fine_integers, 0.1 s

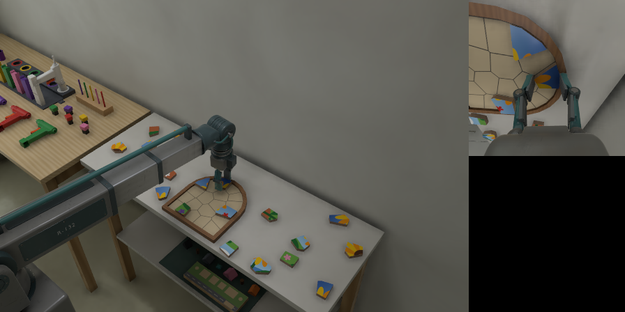R 772 -71 32, 0 1 -100, 99 16 0, 46. Base. Camera -45 -809 1116, 57 48 -66, 63 -78 -2
77234,-7137,3209,-20350,-23898,-87,4564,0,0,0

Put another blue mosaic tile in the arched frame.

77234,-7138,3009,-20349,-23898,-83,6104,0,0,0
